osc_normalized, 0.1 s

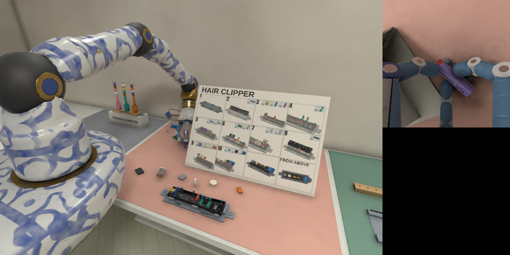R 534 -66 17, -46 -17 -87, 82 30 -49, 23, tips 0 -19 133, 17 10 133, -17 10 133. Base. Camera -148 -426 467, 80 40 -44, 44 -90 -2

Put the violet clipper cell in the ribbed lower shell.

[0.000, 0.000, 0.000, 0.000, 0.000, 0.000, 0.76, 0.000, 0.002, -0.006, 0.000, 0.000, 0.000, 0.000, 0.000, 0.000, 0.000, 0.000, 0.000]
